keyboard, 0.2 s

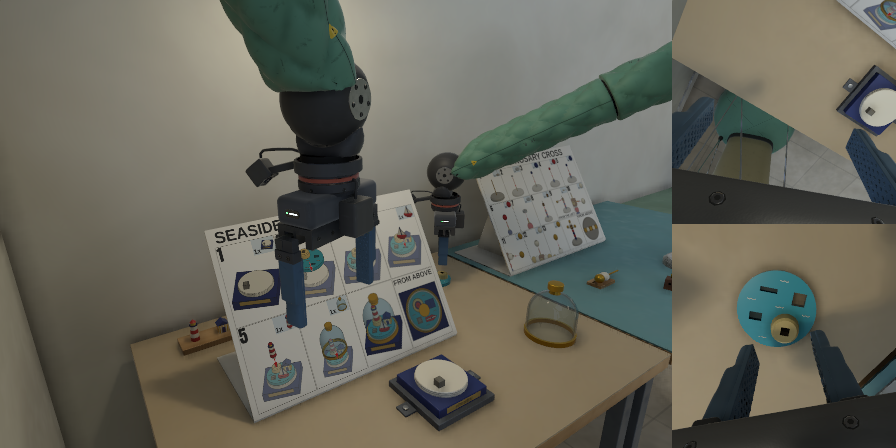R 245 424 985, 0 100 0, 21 0 98, 44. L -11 229 441, 0 100 0, 63 0 78, 110. Camera 490, -1 32 95, 100 4 0

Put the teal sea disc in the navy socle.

R> w1
